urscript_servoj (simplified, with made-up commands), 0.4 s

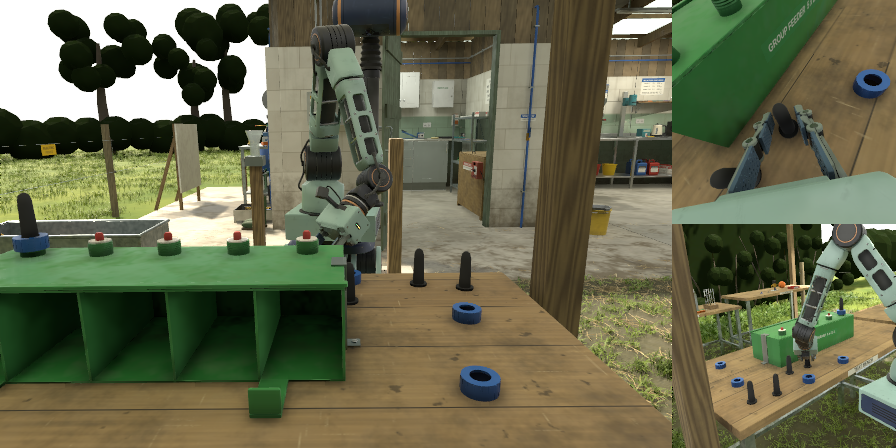R joints -17 29 15 131 -94 53 -27, 502 43 47, 59 -49 -64, -64 -77 0, 38. Torso joints 249. Base. Camera 1346 255 350, -96 -16 -21, -16 99 -1
servoj([-0.2954, 0.5126, 0.2590, 2.2900, -1.6489, 0.9171, -0.4744])
rq_move(184)
set_torso([0.249])
set_base([0.000, 0.000, 0.0000])

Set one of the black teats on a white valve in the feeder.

servoj([-0.2953, 0.5134, 0.2592, 2.2907, -1.6511, 0.9163, -0.4719])
rq_move(223)
